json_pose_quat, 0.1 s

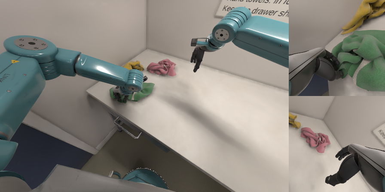R 663 -166 1003, 1 0 -100, 100 -3 1, 70, tips 15 4 124, 21 89 125, 4 90 126. L 494 198 844, 1 1 -100, -32 -95 -2, 17, tips 15 -33 125, 21 -73 125, 4 -57 126. Base. Head 10 50. Camera 173 13 1283, 63 11 -77, 18 -98 0
{"right": {"position": [0.663, -0.166, 1.003], "rotation": [0.002, 0.717, 0.697, 0.002], "gripper": 0.070, "thumb": [0.015, 0.004, 0.124], "index": [0.021, 0.089, 0.125], "middle": [0.004, 0.090, 0.126]}, "left": {"position": [0.494, 0.198, 0.844], "rotation": [0.007, -0.987, 0.160, -0.004], "gripper": 0.017, "thumb": [0.015, -0.033, 0.125], "index": [0.021, -0.073, 0.125], "middle": [0.004, -0.057, 0.126]}, "base": [0.000, 0.000, 0.000], "head": [0.176, 0.873]}

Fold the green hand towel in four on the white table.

{"right": {"position": [0.664, -0.166, 1.002]}, "left": {"position": [0.493, 0.197, 0.838], "rotation": [0.000, -0.987, 0.162, 0.002], "gripper": 0.011, "thumb": [0.015, -0.038, 0.125], "index": [0.021, -0.074, 0.126], "middle": [0.004, -0.051, 0.125]}}
